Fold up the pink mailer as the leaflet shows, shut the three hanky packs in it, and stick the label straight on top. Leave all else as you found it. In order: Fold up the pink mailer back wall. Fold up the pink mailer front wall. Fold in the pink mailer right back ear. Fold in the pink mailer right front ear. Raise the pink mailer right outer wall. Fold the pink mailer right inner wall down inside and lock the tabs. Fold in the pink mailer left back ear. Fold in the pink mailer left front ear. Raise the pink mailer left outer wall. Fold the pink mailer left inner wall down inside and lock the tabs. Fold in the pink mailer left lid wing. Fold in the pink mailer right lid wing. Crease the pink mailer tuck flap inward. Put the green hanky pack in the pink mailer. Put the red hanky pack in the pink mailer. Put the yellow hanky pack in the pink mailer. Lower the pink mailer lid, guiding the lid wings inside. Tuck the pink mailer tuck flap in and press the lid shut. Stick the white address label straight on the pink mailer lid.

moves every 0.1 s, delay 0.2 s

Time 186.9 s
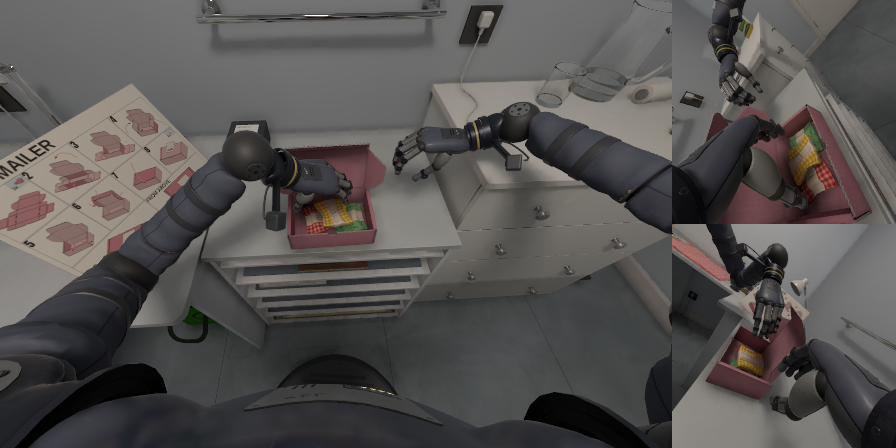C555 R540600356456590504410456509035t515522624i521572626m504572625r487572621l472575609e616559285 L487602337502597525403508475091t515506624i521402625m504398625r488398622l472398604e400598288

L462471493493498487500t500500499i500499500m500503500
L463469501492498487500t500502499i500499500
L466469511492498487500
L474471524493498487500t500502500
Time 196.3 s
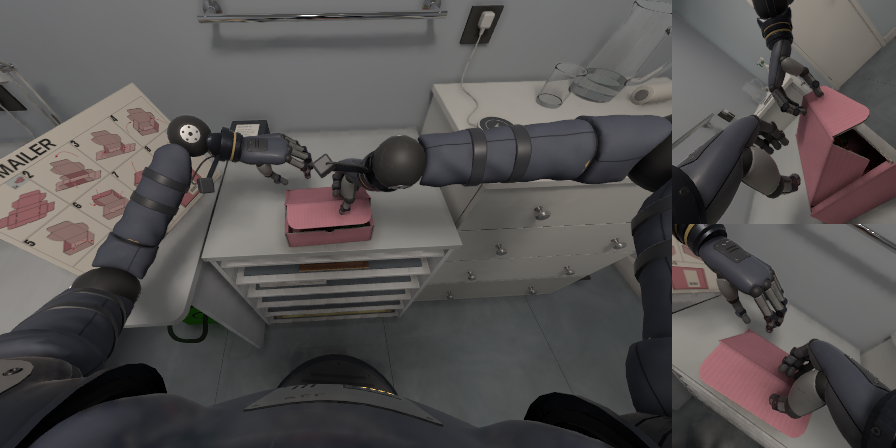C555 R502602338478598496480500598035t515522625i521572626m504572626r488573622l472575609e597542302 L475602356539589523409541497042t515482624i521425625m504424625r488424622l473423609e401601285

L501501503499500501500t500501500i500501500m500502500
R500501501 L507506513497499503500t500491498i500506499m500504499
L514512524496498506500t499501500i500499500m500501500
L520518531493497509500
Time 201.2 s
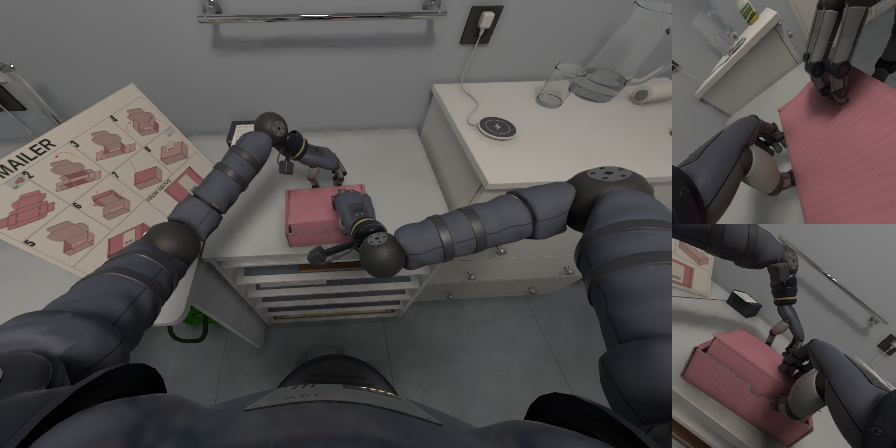C555 R502618337488592538480460590035t514522624i521572625m504574625r488573622l472575609e591562304 L494626371507600502402507481035t516478624i522428625m504428625r488428622l473425609e425595303

R500507502481500498500t501503500e499486503
R500508502481500498500m499497500e498488503 Lt499500500i500500501
R500510501482500498500t501502500e496491503
R500509500489500499500t501500500 Li499500500
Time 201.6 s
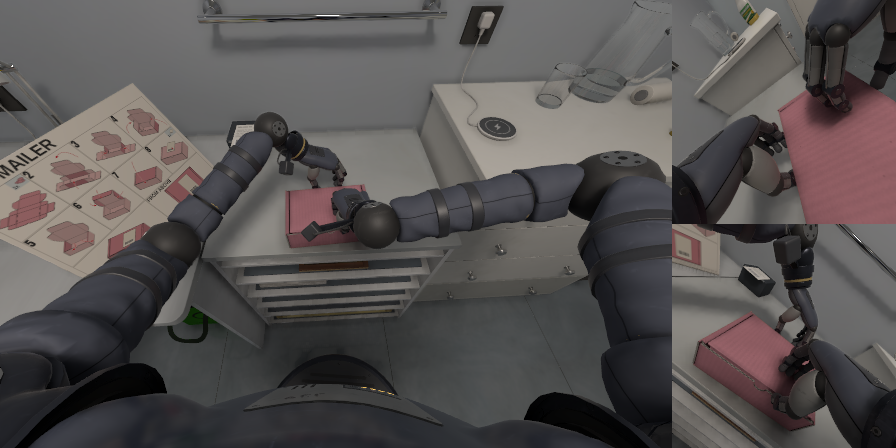C555 R502620337492599512479487597033t514524624i521572626m504573625r488573622l472575609e590556305 L494626371507600501402507482035t517479624i522428625m504428625r488428622l473425609e425595303

R501506499t502500500
R501495497t502500500m500497501 Lt499500500
R501484498498500500500t502499500
R500484500t501498500
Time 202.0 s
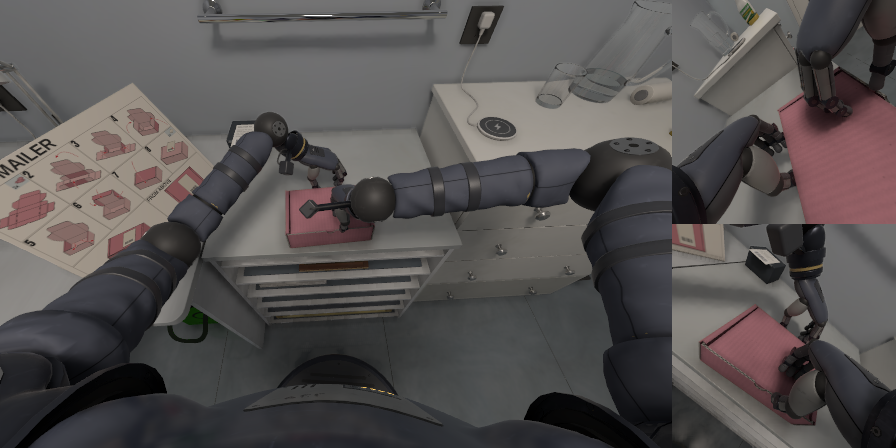C555 R502620336493600499479499598032t515524624i521572626m503571625r488573622l472575609e589553306 L494626370507600501402507482035t516478624i521428625m504428625r488428622l473425609e425595303

R500493499t500498500m500501500
Rm500502500
hold
hold
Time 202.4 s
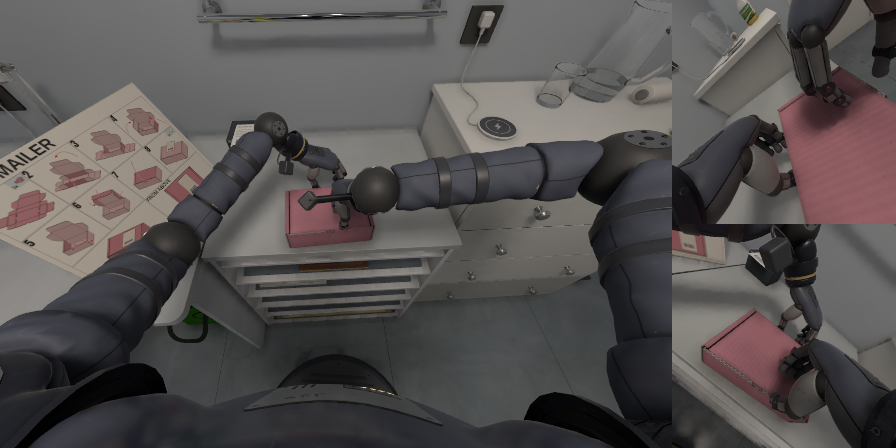C555 R502616336493600498479500598034t515522624i521572626m503570625r488573622l472575609e590551306 L494626370507600501402507482035t515478624i521428625m504428625r488428622l473425609e425595303

hold
R505498504500492499500t500503500i500498500m501499500r500497500l500497500 L499494506t500496500i500505500m500505500r500505500l500505500
R509497508500484498500t500510498i500494499m501496499 L497486510
R511497509500482498500t500504499i500497499m500498499e515488493 L491472507t500496500
R511498508499481498500t501511498i500493499m500496499e515488493 L483464501501499500500t500497500m500501500
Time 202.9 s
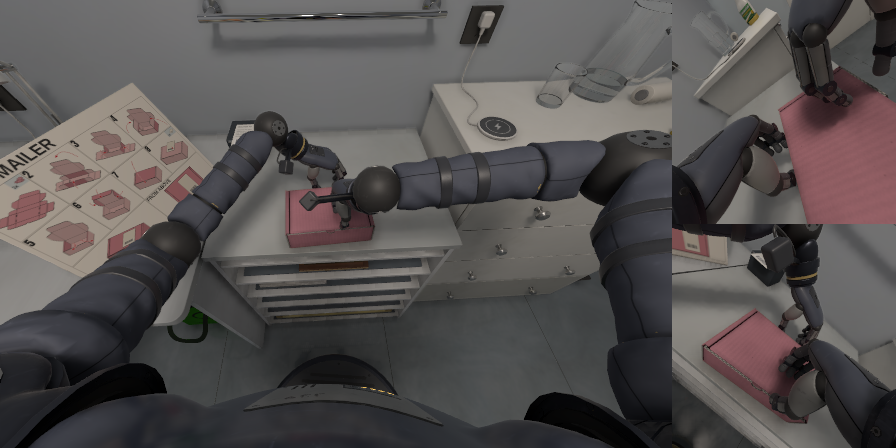C555 R503615338495600498471501596033t515524624i520571625m504571625r488572622l472573609e594550304 L494624372507600501402507482031t515477624i521431625m504430625r488430622l473428609e426593305

R510497508499481498500t500496501i501501500m500501500 L481474499505494499500t501489497i500506498m500503499
R509497507500481498500m500501501 L484490499509488498500t500498500i500502500m500501500
R510498508500481498500i500504501 L486500499510485497500t500492498i500505499m500503499
R511497509500481498500 L486501501511485497500t499505502i500497501m500499501
